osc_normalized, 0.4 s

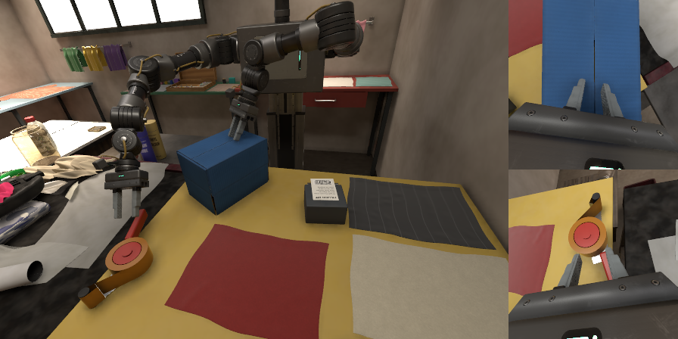R 788 -384 919, 67 15 -73, 13 -99 -8, 45. L 455 -140 1009, 35 -37 -86, -73 -68 0, 31. Base. Camera 1204 108 1366, -81 -20 -54, -19 98 -8

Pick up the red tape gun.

[0.045, -0.066, -0.309, -0.092, -0.122, 0.144, 0.23, 0.000, 0.000, 0.000, 0.000, 0.000, 0.000, 0.45, 0.000, 0.000, 0.000]
